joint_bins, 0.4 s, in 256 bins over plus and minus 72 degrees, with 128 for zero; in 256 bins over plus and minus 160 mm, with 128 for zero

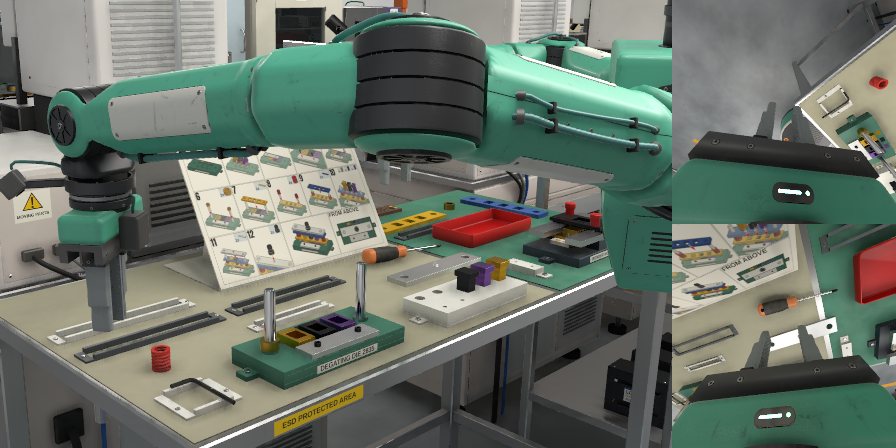R joints 99 68 -97 112 -86 90 -96, 519 -371 169, 0 1 -100, -65 -76 0, 41. L joints 115 54 -123 80 -74 81 -152, 652 453 179, -1 1 -100, 12 -99 -1, 24. Torso joints 611. Base. Camera 181 1216 522, 27 -93 -27, -96 -28 1

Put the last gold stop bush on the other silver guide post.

125 147 132 116 125 131 110 95 128 128 128 128 128 128 128 56 128 128 128 128
